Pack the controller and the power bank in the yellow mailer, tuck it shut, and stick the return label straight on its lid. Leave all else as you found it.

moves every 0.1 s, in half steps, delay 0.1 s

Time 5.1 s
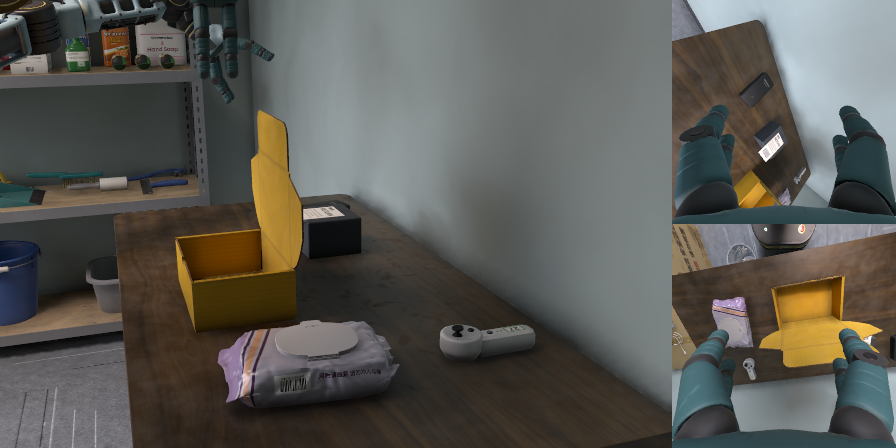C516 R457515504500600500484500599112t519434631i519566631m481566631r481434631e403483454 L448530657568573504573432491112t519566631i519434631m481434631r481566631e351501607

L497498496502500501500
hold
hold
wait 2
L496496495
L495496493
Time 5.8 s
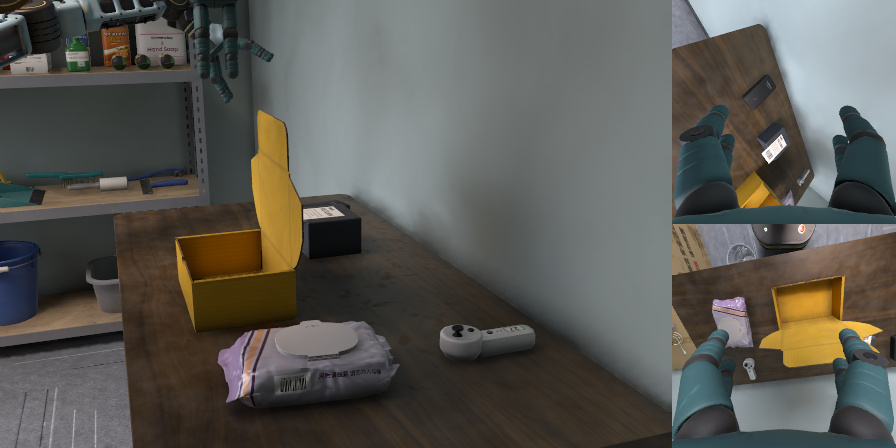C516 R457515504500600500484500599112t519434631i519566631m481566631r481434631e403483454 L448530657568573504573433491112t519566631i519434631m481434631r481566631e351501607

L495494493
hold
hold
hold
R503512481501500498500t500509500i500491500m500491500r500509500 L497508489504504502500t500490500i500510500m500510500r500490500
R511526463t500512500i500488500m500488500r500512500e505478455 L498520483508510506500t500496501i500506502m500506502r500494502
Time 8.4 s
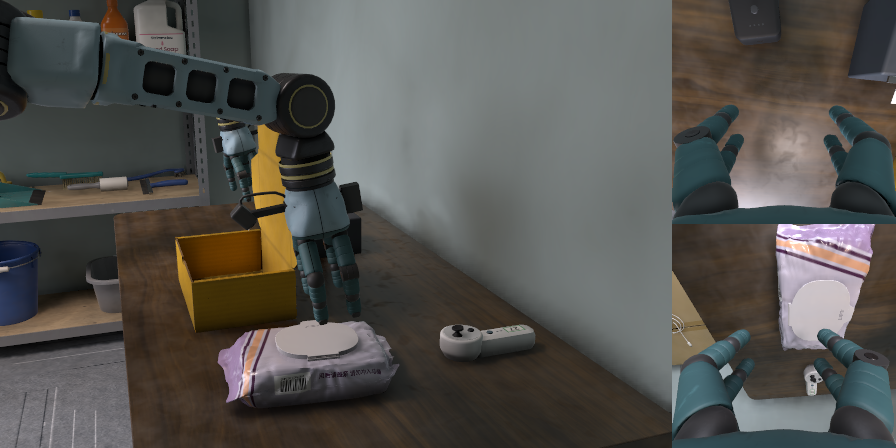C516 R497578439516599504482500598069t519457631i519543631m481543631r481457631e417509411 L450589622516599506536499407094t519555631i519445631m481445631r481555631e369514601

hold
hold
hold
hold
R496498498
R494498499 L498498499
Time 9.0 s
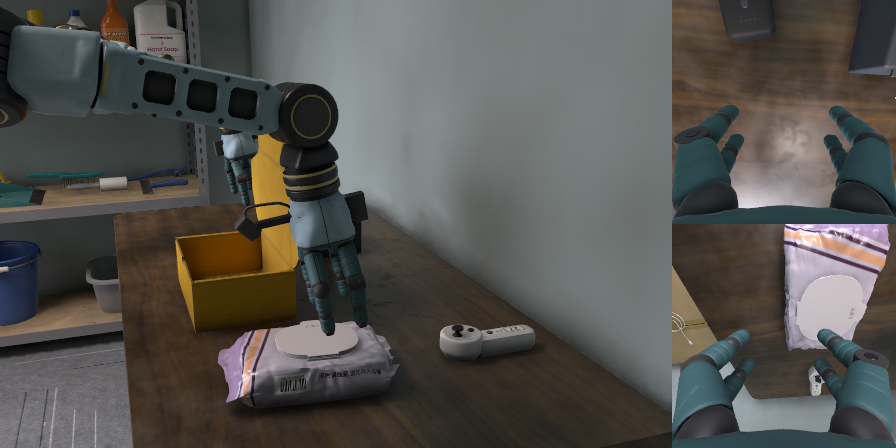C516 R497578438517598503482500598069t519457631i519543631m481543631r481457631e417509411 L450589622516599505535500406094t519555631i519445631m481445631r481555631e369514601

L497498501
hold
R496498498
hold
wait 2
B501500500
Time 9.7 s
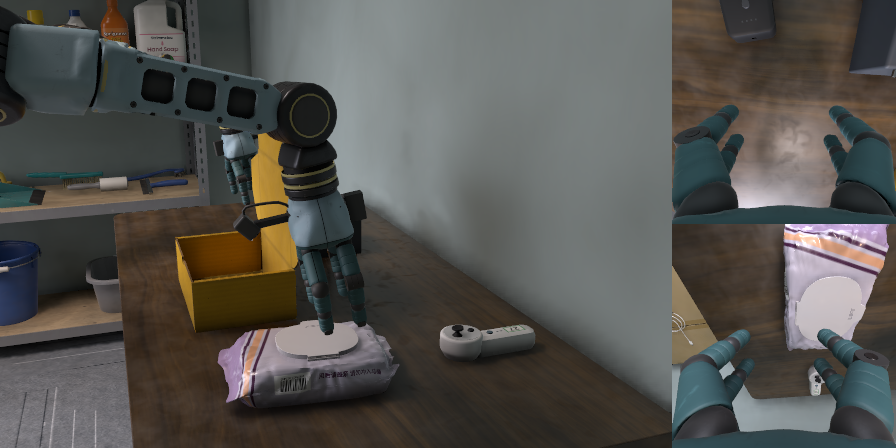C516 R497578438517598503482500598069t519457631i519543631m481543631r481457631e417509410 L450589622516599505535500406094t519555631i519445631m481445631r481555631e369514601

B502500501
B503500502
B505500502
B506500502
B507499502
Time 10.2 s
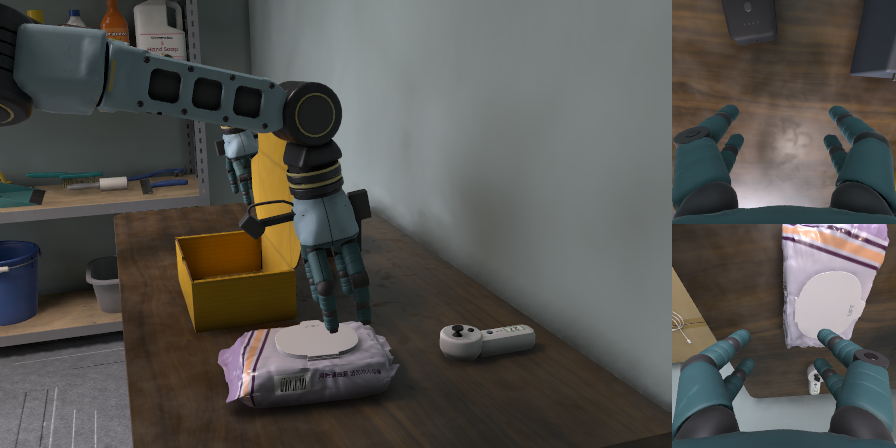C516 R499578440517598503481500598069t519457631i519543631m481543631r481457631e419509411 L451589623516599506536500407094t519555631i519445631m481445631r481555631e371514602

B507499503
B508499503
B509500503
B509500503
B510500504
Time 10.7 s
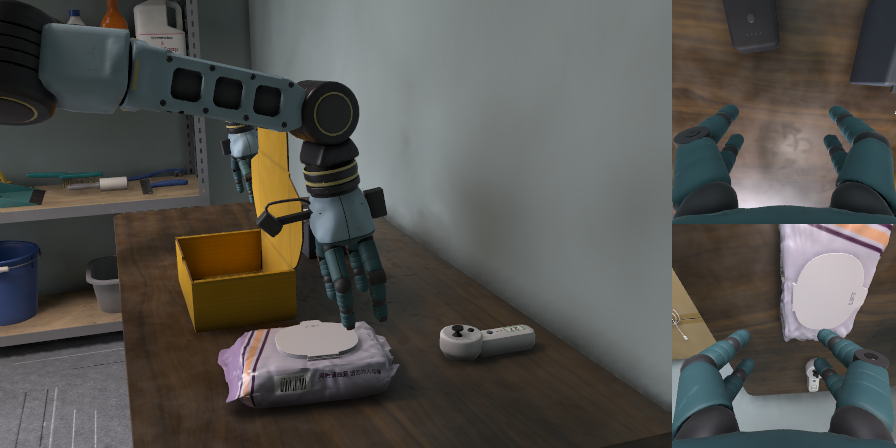C516 R505578442517598504480500598069t519457631i519543631m481543631r481457631e424509413 L455589625516599506537500407094t519555631i519445631m481445631r481555631e374514603

B510499504
B511499504
L499496497 B511499504
B511500505
B510500505
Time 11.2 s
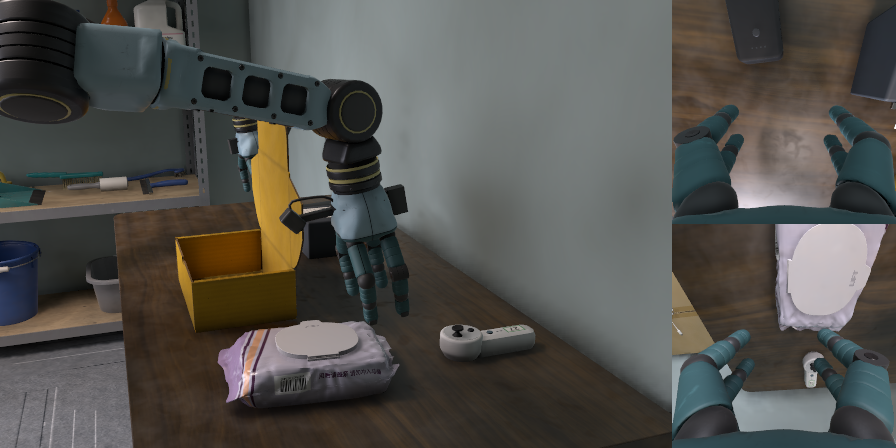C516 R511578446517599504478500598069t519457631i519543631m481543631r481457631e431509415 L458589628515599506539500408094t519555631i519445631m481445631r481555631e377514604

B510500504
B510499503
B510499503
B510499504
B509500504
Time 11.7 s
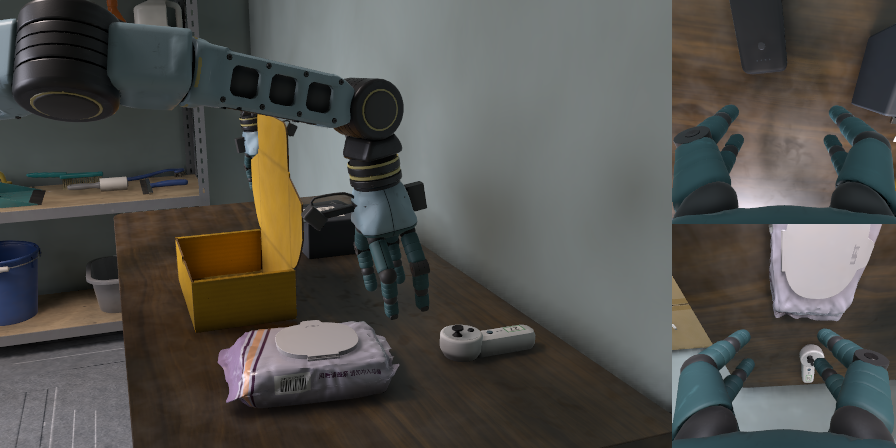C516 R516578449517598504477500597069t519457631i519543631m481543631r481457631e437509417 L461589630515599506540500408094t519555631i519445631m481445631r481555631e381514605

B508500503
B506500502
B506500502
B505500502
B504499502
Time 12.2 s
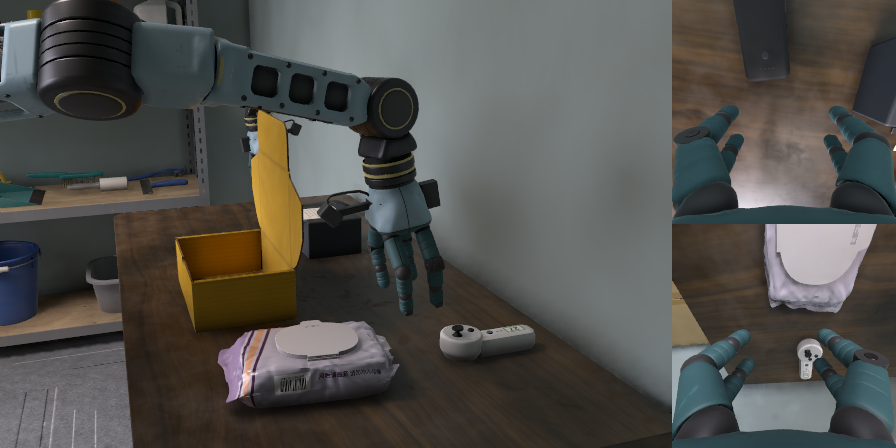C516 R520578451517598504476500597069t519457631i519543631m481543631r481457631e441509418 L463589632515599506541500409094t519555631i519445631m481445631r481555631e383514606

B502499501
B502500501
hold
hold
hold
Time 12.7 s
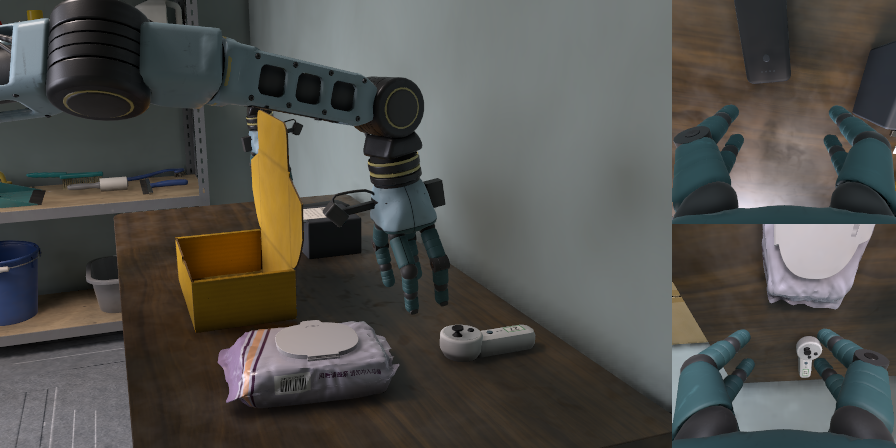C516 R521578452517598504476500597069t519457631i519543631m481543631r481457631e442509419 L464589632515599506541499409094t519555631i519445631m481445631r481555631e384514606

hold
B501500500
B502500501
B503500501
B503500501
B503500501
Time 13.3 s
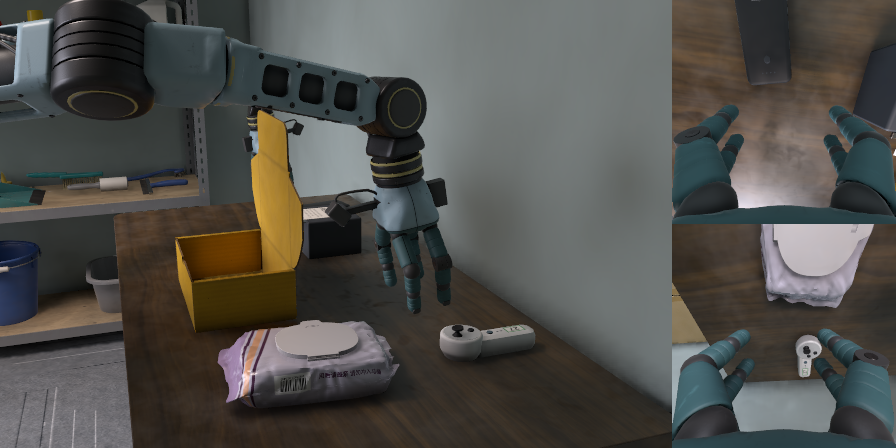C516 R522578453517599504476500597069t519457631i519543631m481543631r481457631e444509419 L464589633515599506541500409094t519555631i519445631m481445631r481555631e385514607

B503499501
B503499501
B503500501
B504500502
B505500502
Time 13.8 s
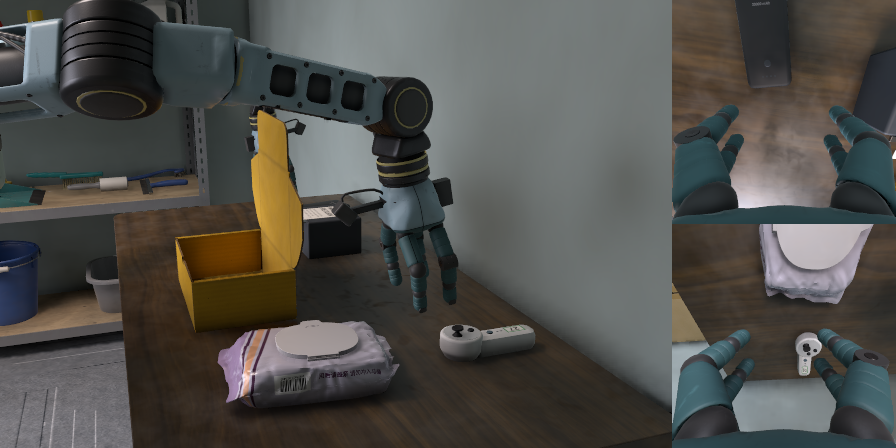C516 R524578453517598505475500597069t519457631i519543631m481543631r481457631e446509420 L465589634515599507541500409094t519555631i519445631m481445631r481555631e386514607

B505500502
B504500501
B505500502
B505499502
B505499502
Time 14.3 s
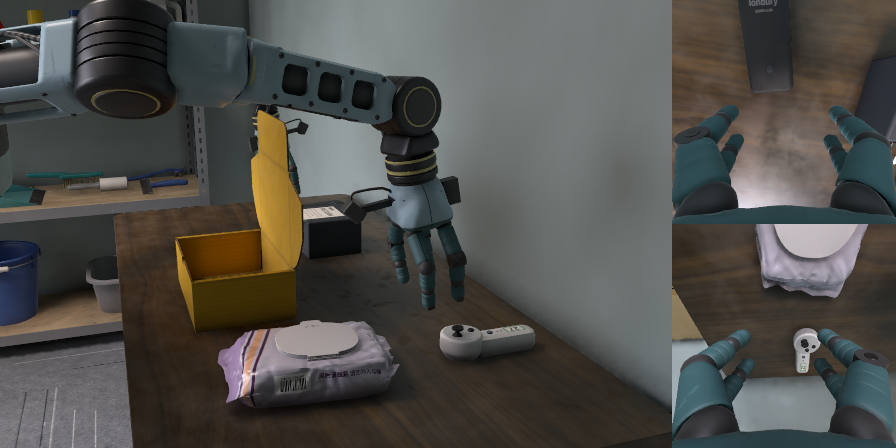C516 R527578455517598505475500597069t519457631i519543631m481543631r481457631e449509421 L467589635515599507542499409094t519555631i519445631m481445631r481555631e387514608

B505500502
B506500502
B506500502
B498500499
hold
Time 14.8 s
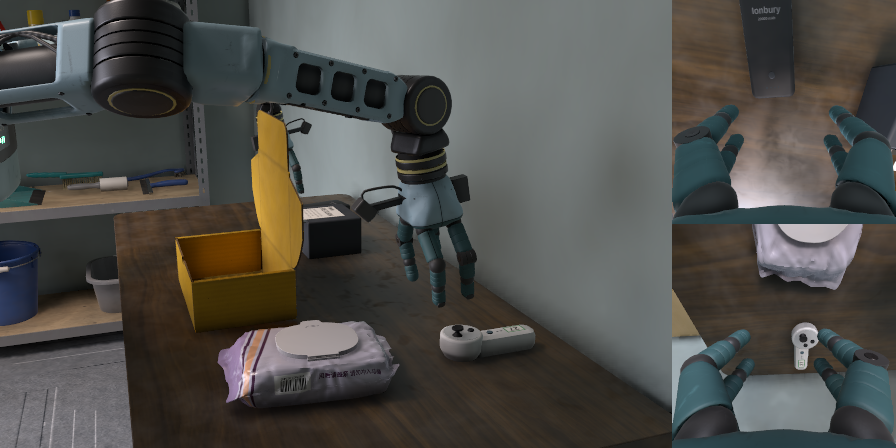C516 R530579457516599505474500597069t519457631i519543631m481543631r481457631e451509422 L469589636515599507543500410094t519555631i519445631m481445631r481555631e389514608

hold
hold
hold
hold
hold
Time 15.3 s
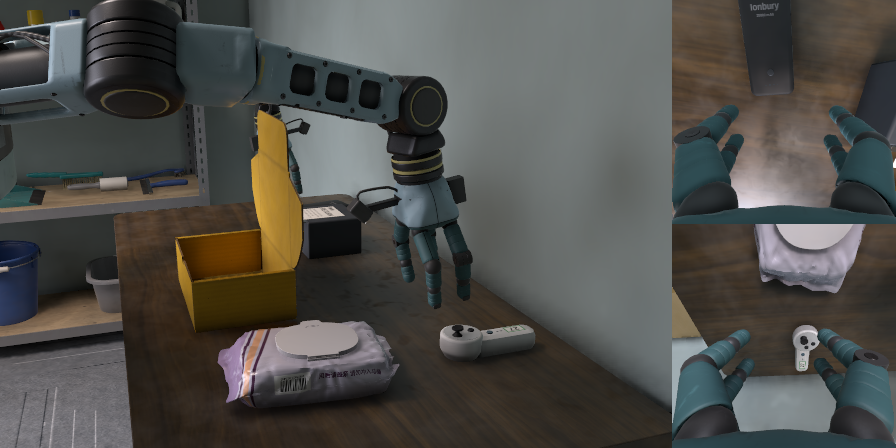C516 R528579456516599505474500597069t519457631i519543631m481543631r481457631e450509422 L468589635515599506542500409094t519555631i519445631m481445631r481555631e389514608

hold
hold
hold
hold
hold
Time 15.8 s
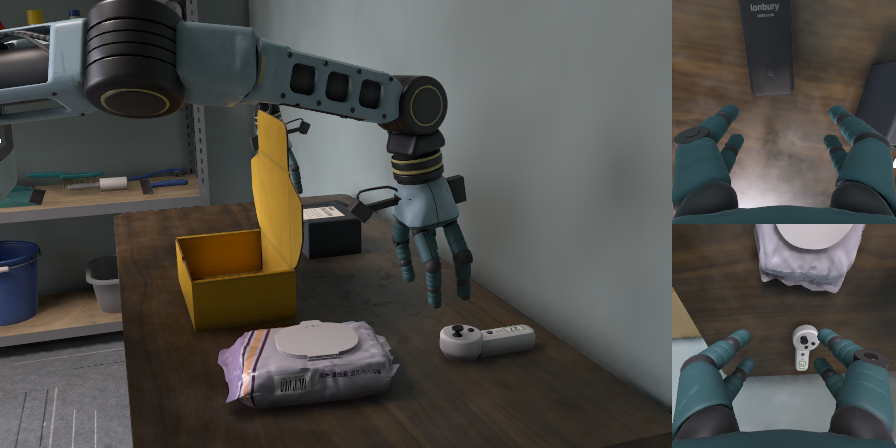C516 R528578456517598505474500597069t519457631i519543631m481543631r481457631e450509422 L468589635515599507542500409094t519555631i519445631m481445631r481555631e388514608

hold
hold
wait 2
B498500499
B495500498
B494500498
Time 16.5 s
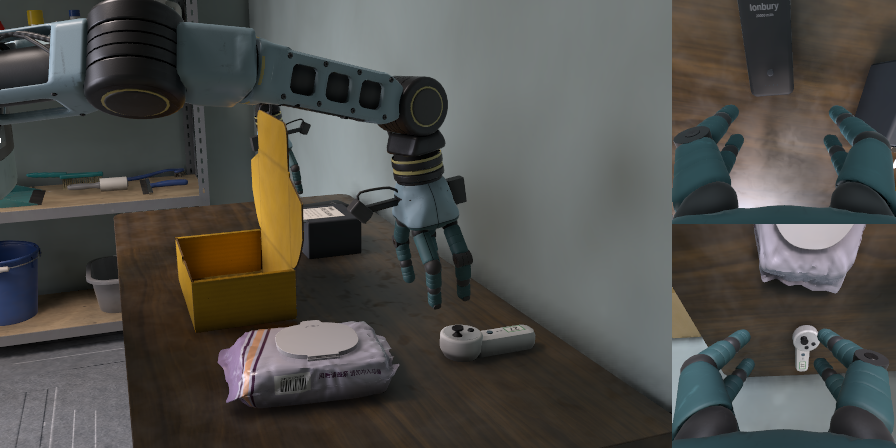C516 R527579455517599505475500597069t519457631i519543631m481543631r481457631e449509421 L467589635515599507542500409094t519555631i519445631m481445631r481555631e388514608

B496500499
R489500494 B502500500
R474502489499500502500
R451504477498500504500
R417502461499500506500e469480409
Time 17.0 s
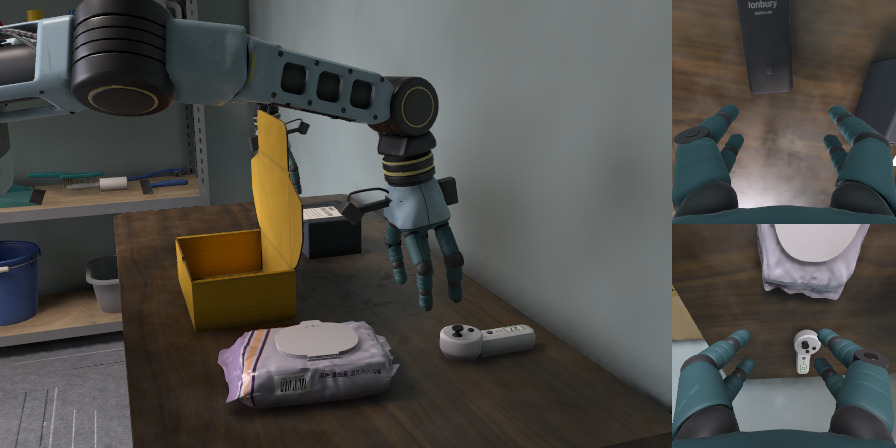C516 R524579453516599504475500597069t519457631i519543631m481543631r481457631e447507416 L468589635515599506542500409094t519555631i519445631m481445631r481555631e388514608

R387498449499500506500e456486391
R375498446499500506500e445498385
R377502446498500508500e441504397
R379504447500500509500
R378504449499498511500e432524410
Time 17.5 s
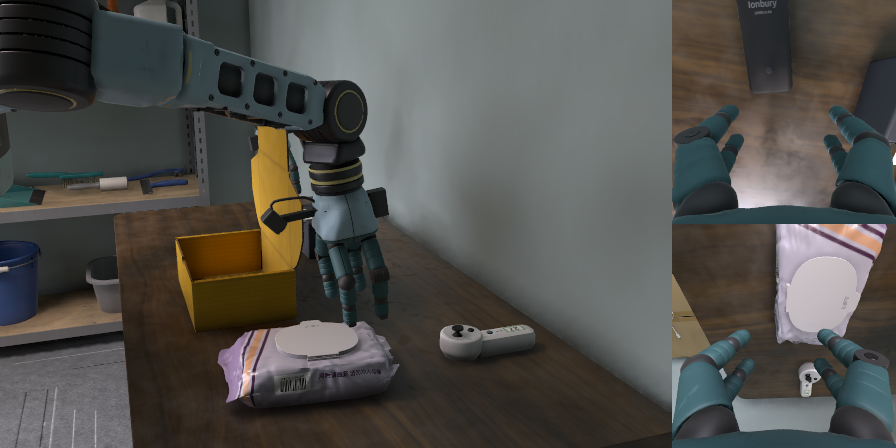C516 R495579441512599503475500597069t519457631i519543631m481543631r481457631e435505391 L467589635515599506542499409094t519555631i519445631m481445631r481555631e388514608

R376502448e424534413
R375502446497500510500e421536422
R376502444497500510500
R375504446497500510500
R377504446497500510500
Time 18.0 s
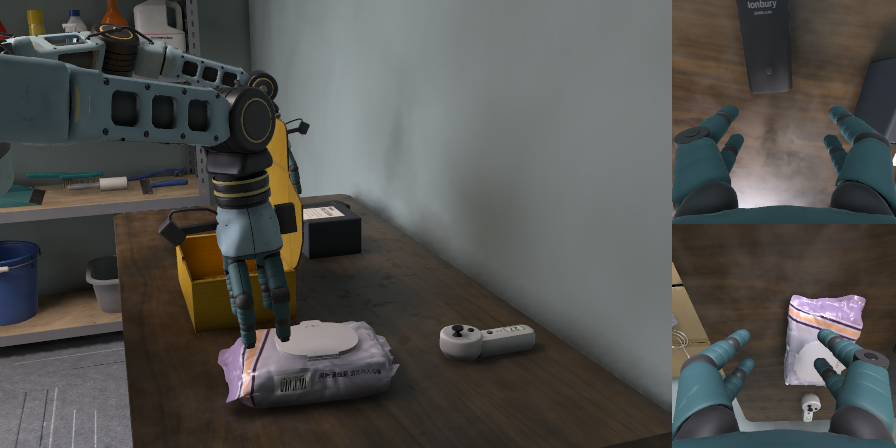C516 R470580431507600502474500597069t519457631i519543631m481543631r481457631e415514373 L467589635515599506542499409094t519555631i519445631m481445631r481555631e388514608

R377504446497500510500
R377504446497500510500
R386502451498500508500
R406502460498500508500e401554486
R433502469
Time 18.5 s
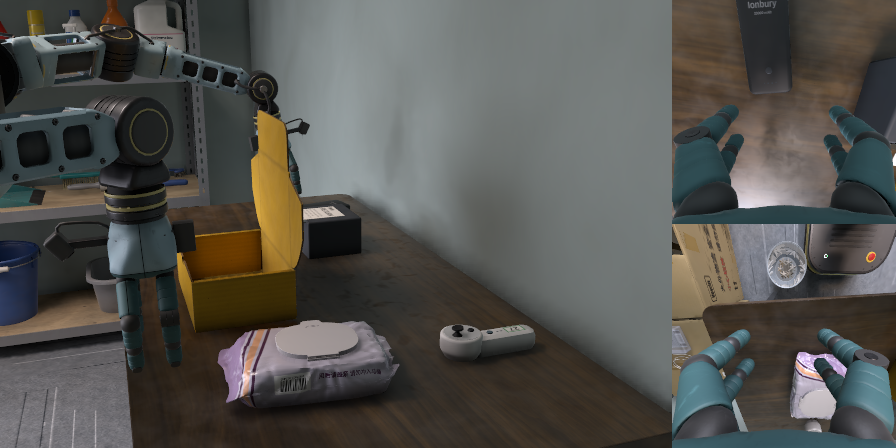C516 R444581419502600501474500597069t519457631i519543631m481543631r481457631e390527365 L467588634515599507542499409094t519555631i519445631m481445631r481555631e388514608

R464502483
hold
hold
hold
hold
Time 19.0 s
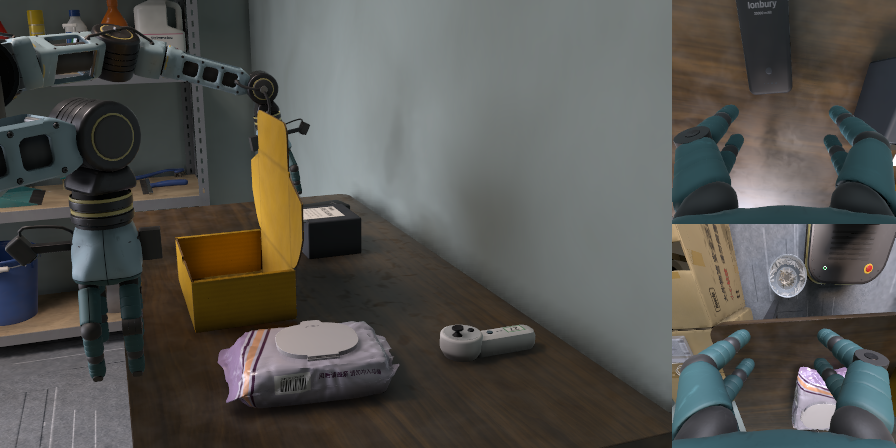C516 R441581418500600500474500597069t519457631i519543631m481543631r481457631e385530365 L467589635515599507542500409094t519555631i519445631m481445631r481555631e388514608

R520498501 L497498489
R546496504501500498500 L495498479
R583496505501500494500 L495498466
R611494509502500492500 L495498459
R626494510503500490500 L494498461
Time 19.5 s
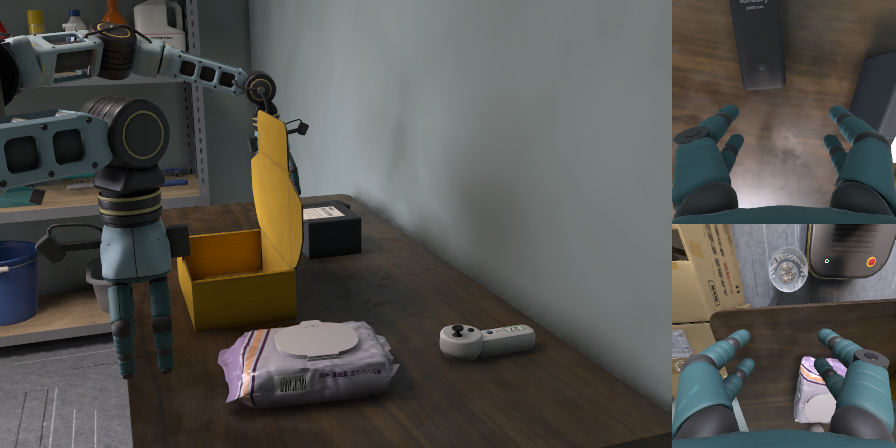C516 R453580419502600501474500597069t519457631i519543631m481543631r481457631e396524366 L467588630515599507542500409094t519555631i519445631m481445631r481555631e386513609

R632492511502500488500 L493498467
R632492511502500488500 L495500479
R631492513502500488500
R633492513504500488500
R634494512504500488500
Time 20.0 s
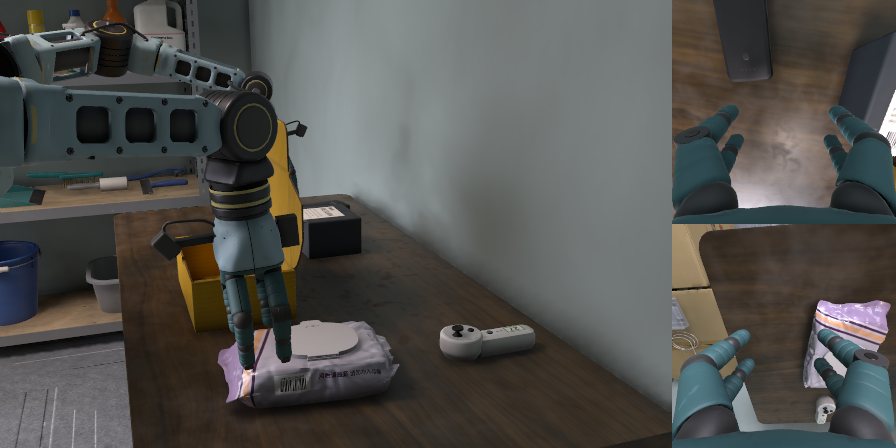C516 R483579421509600503474500597069t519457631i519543631m481543631r481457631e417514374 L466589625515599507542500409094t519555631i519445631m481445631r481555631e385512609

R634494512502500488500
R628494511502500488500e576478570
R608492509502500488500
R582492507
R546494504
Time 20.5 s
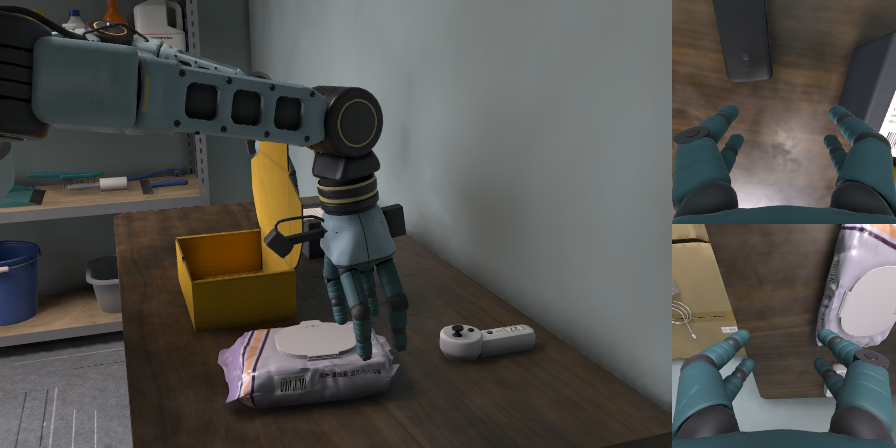C516 R509578424515599504474500597069t519457631i519543631m481543631r481457631e433510388 L466589625515599507542500409094t519555631i519445631m481445631r481555631e385513609

R520498501500500496500
hold
hold
hold
hold
hold
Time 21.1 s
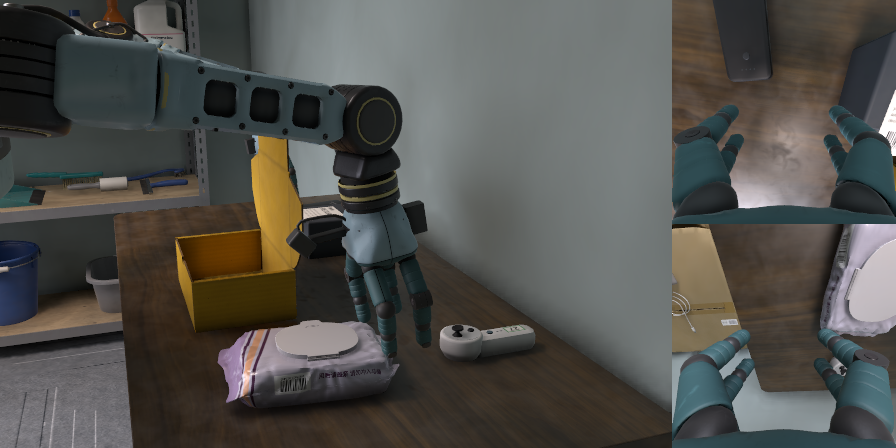C516 R512578424517599504474500597069t519457631i519543631m481543631r481457631e434510390 L466589625515599507542500409094t519555631i519445631m481445631r481555631e385513609

L496498500
L496500500
hold
hold
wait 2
B506504502
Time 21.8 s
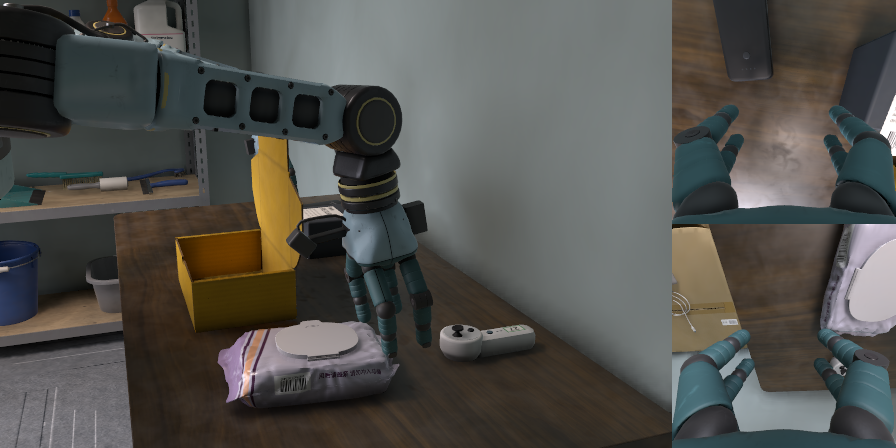C516 R512578424517598504474500597069t519457631i519543631m481543631r481457631e434510390 L466589626515599507542500409094t519555631i519445631m481445631r481555631e385513609

B517512505
B530521508
L504508509 B539528511
B545532513
B548534513
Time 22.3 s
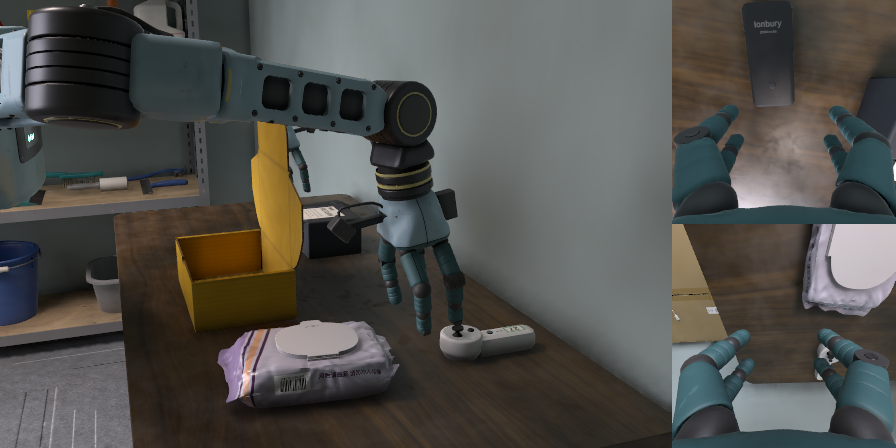C516 R527578444516599505471500596069t519457631i519543631m481543631r481457631e450510408 L474589644515599507545500411094t519555631i519445631m481445631r481555631e394513625

B547533512
B542529511
B533524509
B523516507
B511508503
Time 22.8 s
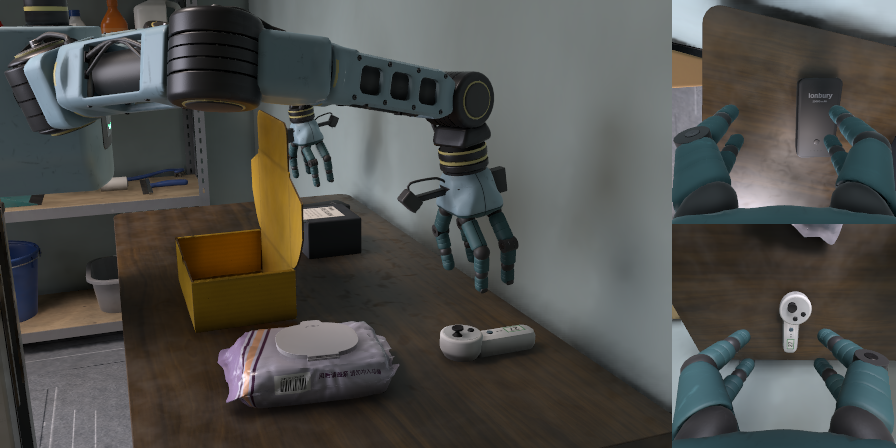C516 R545578470516599505467500595069t519457631i519543631m481543631r481457631e469510429 L485589668515599507548499412094t519555631i519445631m481445631r481555631e404512645

hold
hold
hold
hold
hold
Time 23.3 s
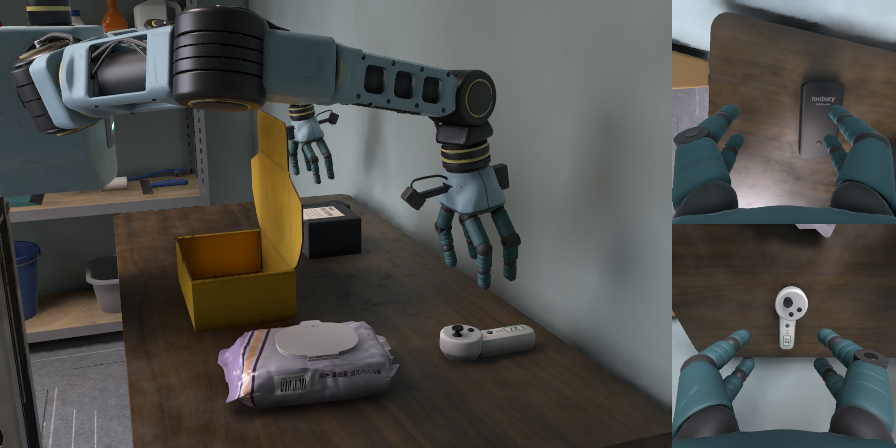C516 R545578470516599506467500595069t519457631i519543631m481543631r481457631e470510430 L485589668515599508548500412094t519555631i519445631m481445631r481555631e405513646

hold
hold
hold
hold
hold
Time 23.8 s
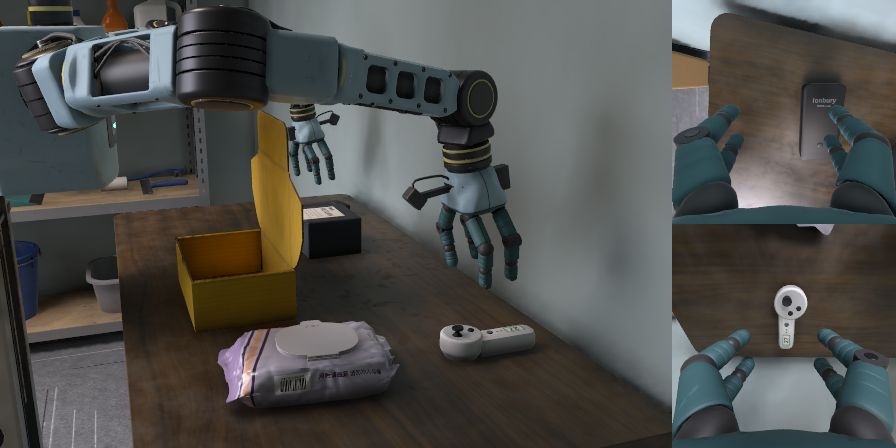C516 R545578470516598506467500595069t519457631i519543631m481543631r481457631e470510430 L485589668515599508548500412094t519555631i519445631m481445631r481555631e405513646

R512508504 L499500481
R525520509 L498498461
R544536514 L497498433
R556546518 L497498415500498500500e492498503
R556544518 L498498418e495502502
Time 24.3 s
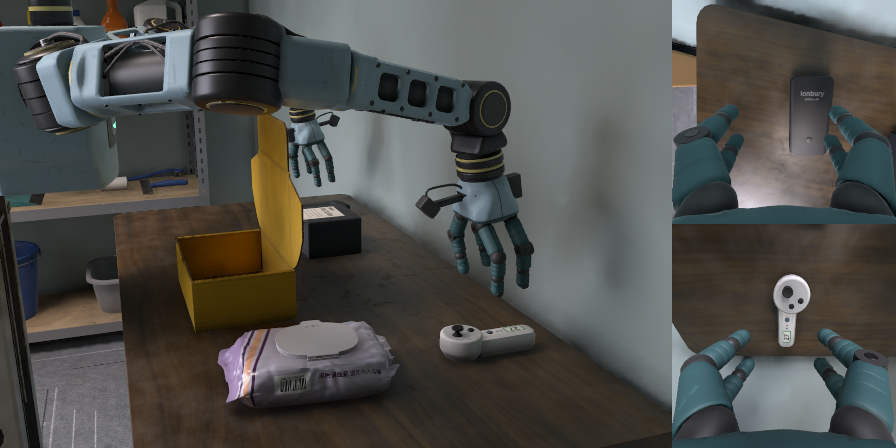C516 R552583472516599506467500595069t519457631i519543631m481543631r481457631e475513438 L485589658515599508549500413094t519555631i519445631m481445631r481555631e403512646

R544536516 L499498434
R524520510 L498498461
L498498483500500500500
hold
hold
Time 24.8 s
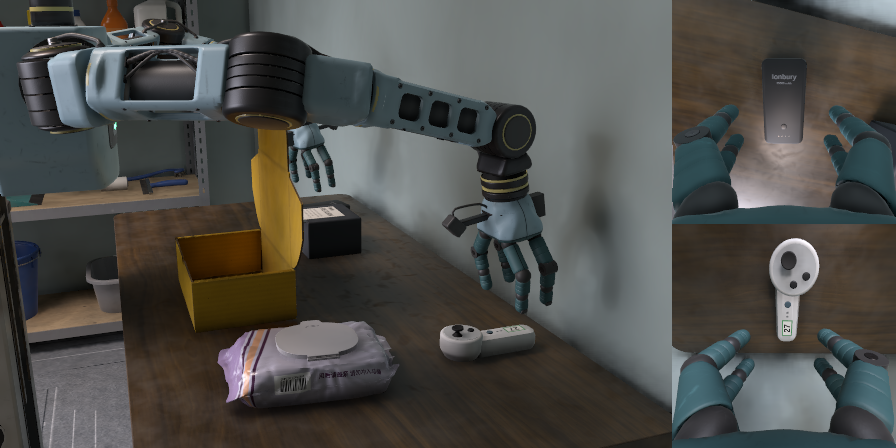C516 R558588474516599506467500595069t519457631i519543631m481543631r481457631e478516445 L485588649515599509549500413094t519555631i519445631m481445631r481555631e403512647

L498498499
hold
hold
hold
L499498497
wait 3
R494514499t500506500i500495500m500495500r500505500 L497516501t500495500i500505500m500505500r500496500
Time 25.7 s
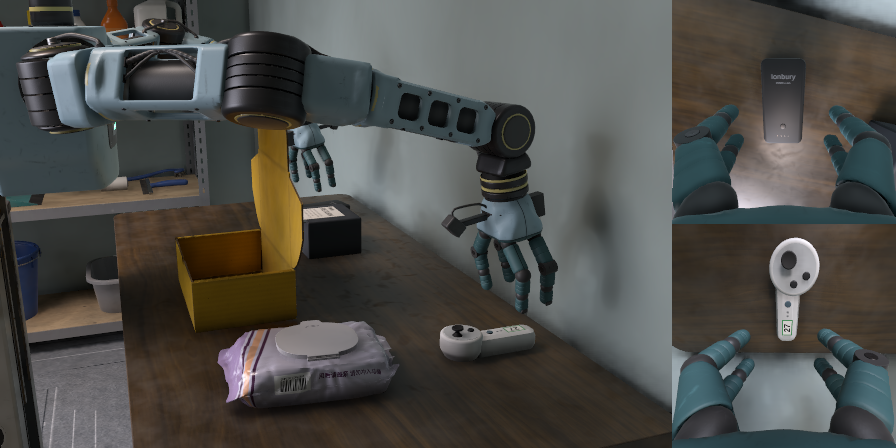C516 R558588474516599506467500595069t519457631i519543631m481543631r481457631e478516445 L485588649515599508549500413094t519555631i519445631m481445631r481555631e403512646

R490532502500502500500t500512500i500488500m500488500r500512500 L497534501
R487550502500504500500t500507500i500493500m500493500r500507500 L498552499i500505500m500505500
R487558502t500507500i500489499m500489499r500511499 L498558499t500497500i500504500m500504500r500496500
R490558502t500503500i500496500m500496500r500504500 L498558499t500497500i500505500m500505500r500496500
R493554501t500508499i500488498m500488498r500512498 L498552499501500498500t500489501i500517501m500517501r500484501
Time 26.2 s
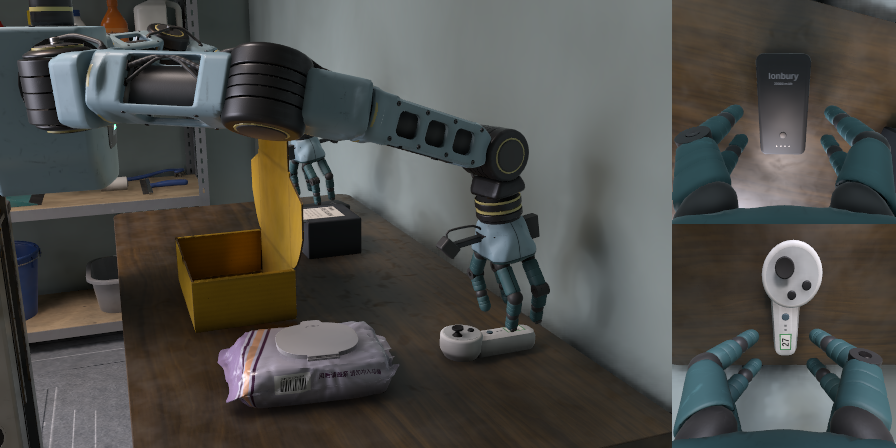C516 R556599475516599505469500595047t519468631i519532631m481532631r481468631e479521446 L485599649514599508549500413082t519549631i519451631m481451631r481550631e405515646

R496548500t500518496i500475493m500475493r500525493 L496548498t500496500i500506500m500506500r500495500
R497540501t500499500i500501500m500501500r500499500 L498540499t500502500i500497500m500497500r500501500
R496528500 L498526499m500492499r500506499
R496522498t500491502i500511502m500511502r500490502
Rt500496501i500506501m500506501r500494501 Lm500497500
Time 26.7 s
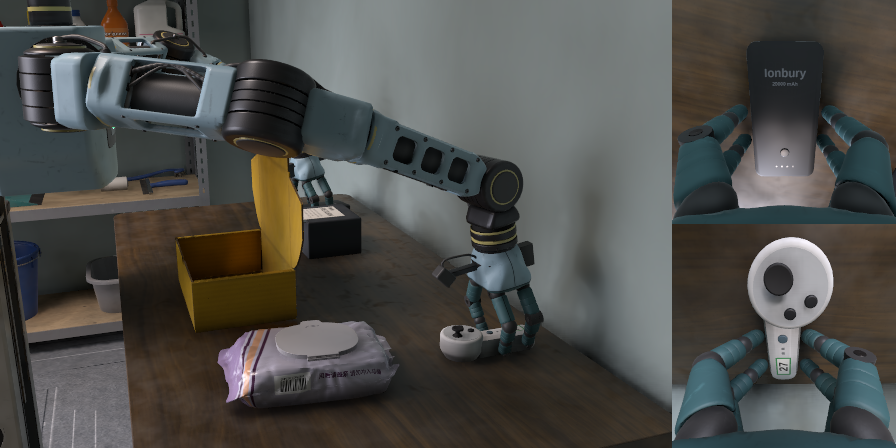C516 R556607475516599505469500595046t519468631i519531631m481530631r481469631e479525448 L485607649515599509549500413080t519548631i519452631m481452631r481548631e407519645

Rt500505500i500496500m500496500r500504500 Lt500496500i500504500m500505500r500496500
Rt500505500i500495500m500495500r500505500 L496498500i500504500m500505500
Rt500505500i500495500 Lr500495500
Rt500505500i500495500m500495500r500505500 Lt500496500i500504500m500505500r500496500
Rt500505500i500495500m500495500r500505500 Lt500496500i500504500m500505500r500496500
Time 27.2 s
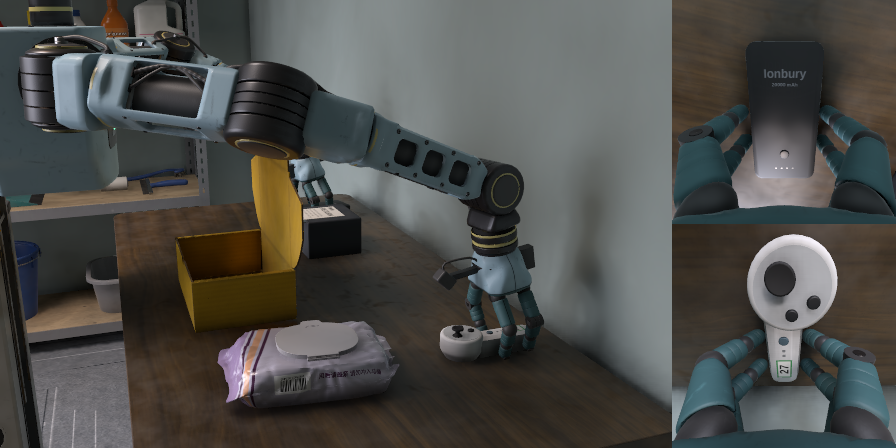C516 R556607475516599505469500595036t519474631i519526631m481526631r481474631e479525448 L485607649515598509549500413072t519544631i519456631m481456631r481544631e407519645

Rt500505500i500495500m500495500r500505500 Lt500496500i500504500m500505500r500495500
Rt500501500i500495500m500500501r500505500 Lt500496500i500504500m500505500r500495500
Rt500505498i500493498m500493498r500507498 Lt500496500i500504500m500501500r500500499
Rt500515495i500478492m500478492r500521492 Lt500501500i500499500r500501500
Rt500524490i500466483m500465483r500533484 Lt500491499i500514499m500516499r500484499
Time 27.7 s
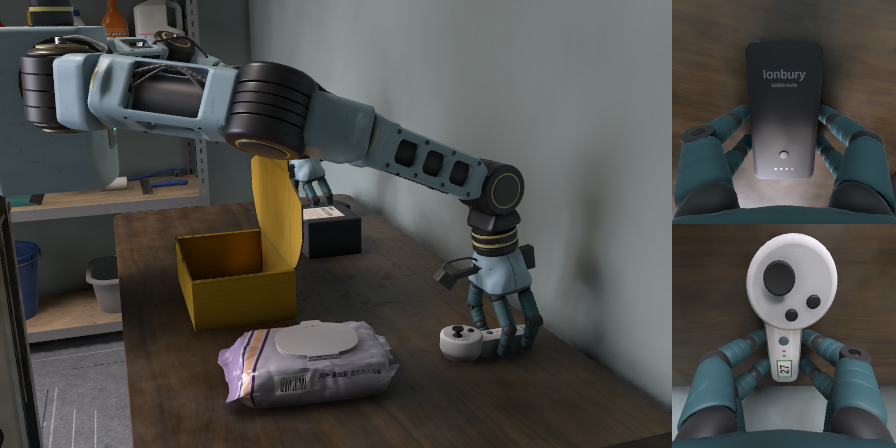C516 R556607475516599505469500595029t519477631i519523631m481523631r481478631e479525448 L485607649515598509549500413066t519541631i519459631m481459631r481542631e407519645

Rt500525489i500463480m500463480r500536481 Lt500480497i500530494m500531494r500469494
Lt500472493i500542487m500542487r500458487
Li500540488r500459488
hold
Li500540488m500541487
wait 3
R496478498 L498480499
R496456500 L496460498
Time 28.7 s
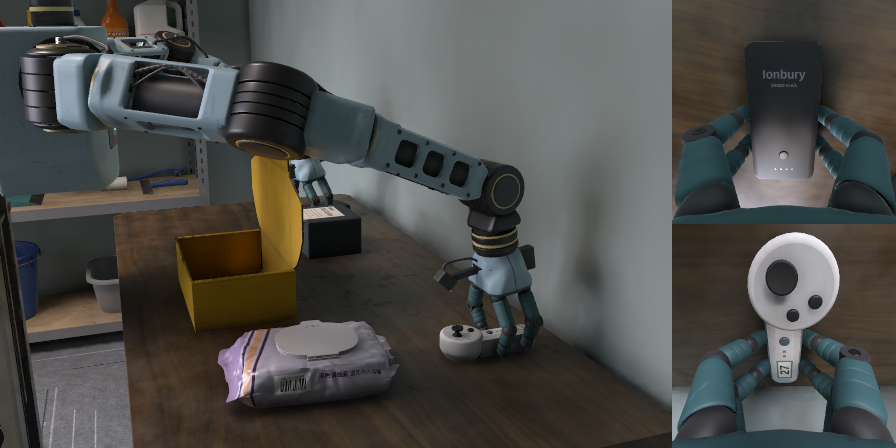C516 R556606475516599505469500595027t519479630i519522631m481522631r481479630e479524447 L485607649515599509549500413061t519538630i519461631m481461631r481539631e407519645

R490426502 L496432491
R482406504 L494416477500502500500
R469392508 L489414451500504500500e485464503
R457388513e479440462 L487420425500506500500e488464501
R449388516 L484428410500508500500e491468500
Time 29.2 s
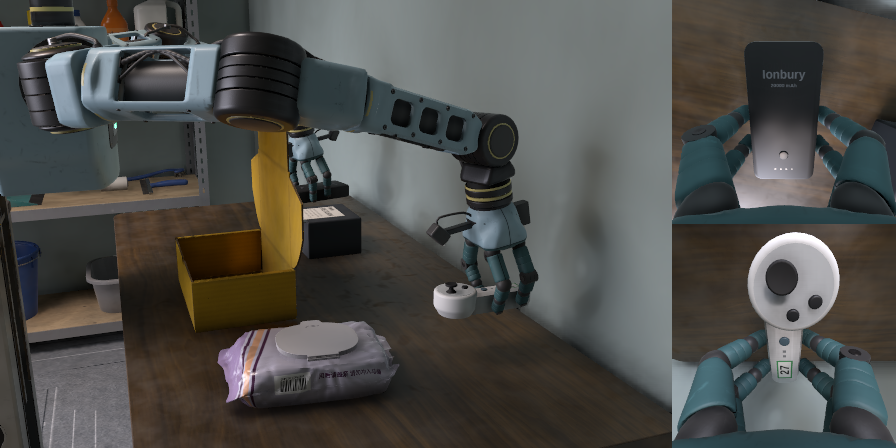C516 R552587476517598505469500595027t519479630i519522631m481522631r481479630e476514439 L484591642515598508547500412061t519538630i519461631m481461631r481539631e403512647

R446394517 L483436408500508500500e497470496
R453410516 L485448422
R465432511 L488460442500504500500
R479460505 L493476467
R489482503 L497486485
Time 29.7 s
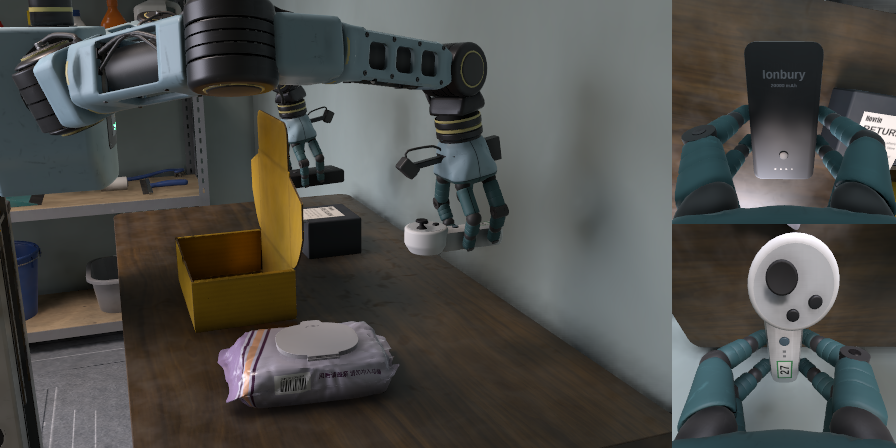C516 R543569479517598505469500595027t519479630i519522631m481522631r481479630e471506433 L481581627516598508544500410061t519538630i519461631m481461631r481539631e402507646

hold
hold
hold
B499500500
B492499500
B479498500
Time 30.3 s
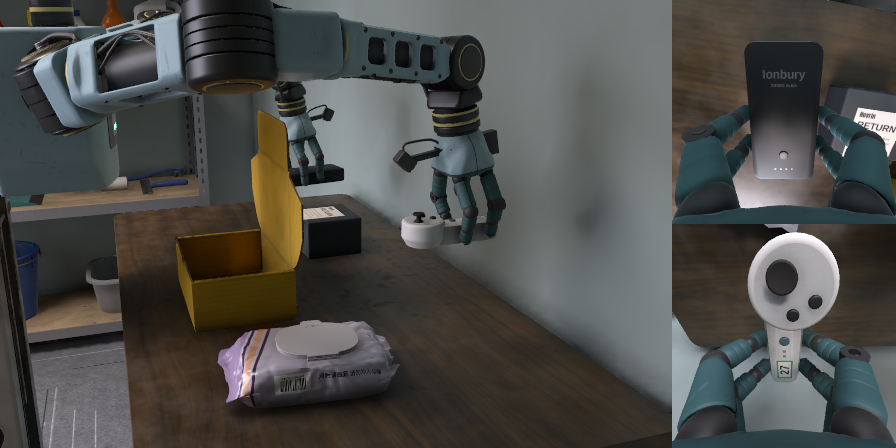C516 R543568480516599505469500595027t519479630i519522631m481522631r481479630e470506432 L481580626515599508544500410061t519538630i519461631m481461631r481539631e401507646

R493494496 L493494496 B464496500
B452495500
B444494500
B441494500
B442494500
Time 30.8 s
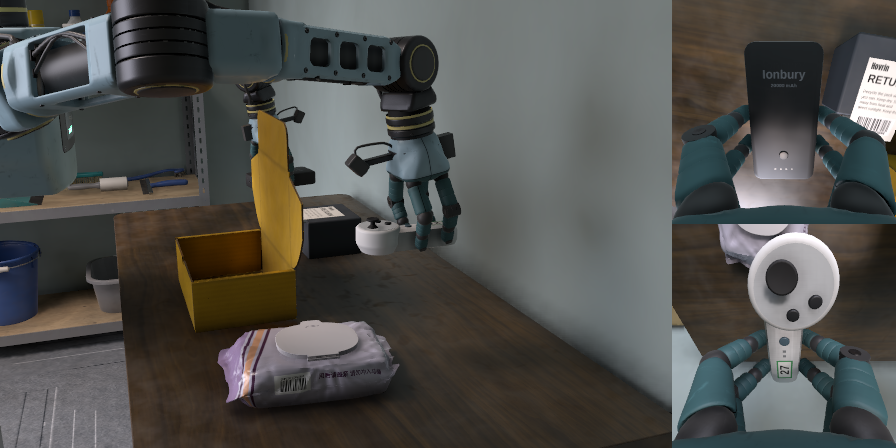C516 R518568469517598505469500595027t519479630i519522631m481522631r481479630e446506422 L456580616516598508544500410061t519538630i519461631m481461631r481539631e377507636

B448495500
B457496500
B470497501
B485499501
hold
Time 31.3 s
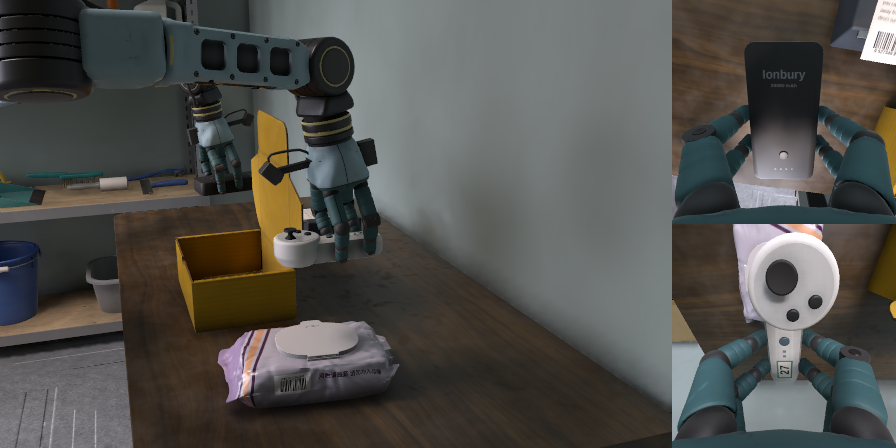C516 R500568461517598506469500595027t519479630i519522631m481522631r481479630e428506415 L438580608516598508544500410061t519538630i519461631m481461631r481539631e359507628

hold
hold
hold
hold
hold
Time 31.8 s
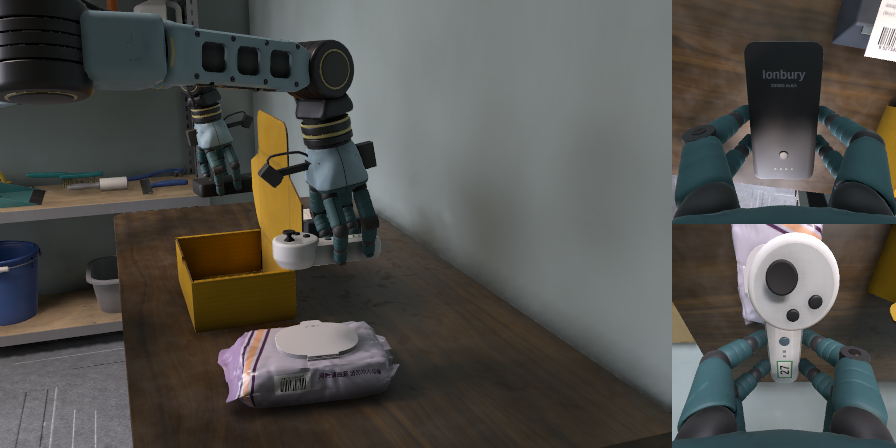C516 R501568462516598505469500595027t519479630i519522631m481522631r481479630e428506415 L438581608515599508544500410061t519538630i519461631m481461631r481539631e359507628

hold
hold
hold
hold
R478502502 L493494487
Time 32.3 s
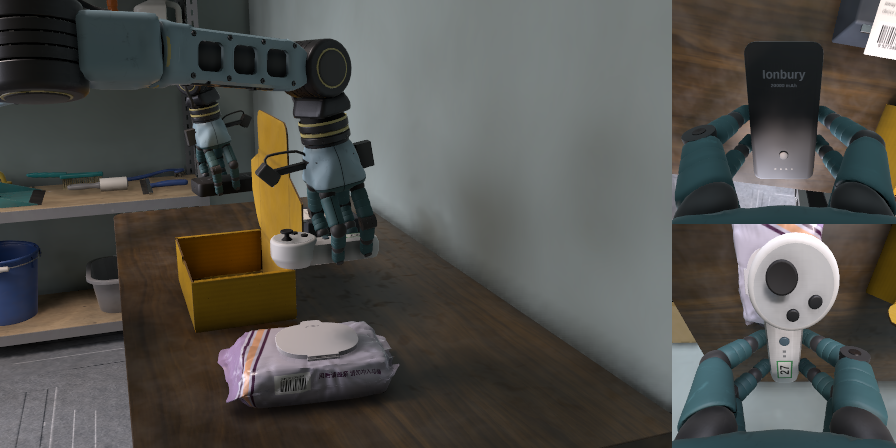C516 R501568462516598505469500595027t519479630i519522631m481522631r481479630e428506415 L438581608515599508544500410061t519538630i519461631m481461631r481539631e359507628

R458510507 L490496472500502500500
R428518516 L483496450500504500500
R407522526 L477498432500506500500
R394522539 L473498418501508498500
R392522551t500523490 L470500412501508498500
